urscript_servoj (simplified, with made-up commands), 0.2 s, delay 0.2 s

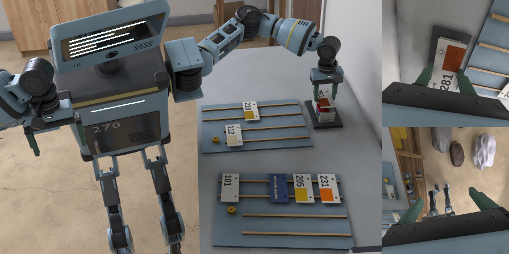R joints 141 37 -70 106 -60 115 -101, 398 -167 363, 0 0 -100, 0 -100 0, 110. L joints 99 129 -91 84 104 -75 -61, 72 769 86, 0 1 -100, -24 -97 -1, 55. Torso joints 394. Base. Camera 1407 1 1088, -79 14 -59, 24 97 -9
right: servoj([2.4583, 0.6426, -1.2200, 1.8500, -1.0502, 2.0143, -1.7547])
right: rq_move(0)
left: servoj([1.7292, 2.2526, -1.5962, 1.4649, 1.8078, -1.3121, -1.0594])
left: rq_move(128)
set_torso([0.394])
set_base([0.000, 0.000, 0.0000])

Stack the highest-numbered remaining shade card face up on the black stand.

left: servoj([1.7428, 2.2425, -1.6393, 1.4638, 1.8023, -1.2773, -1.0573])
left: rq_move(146)
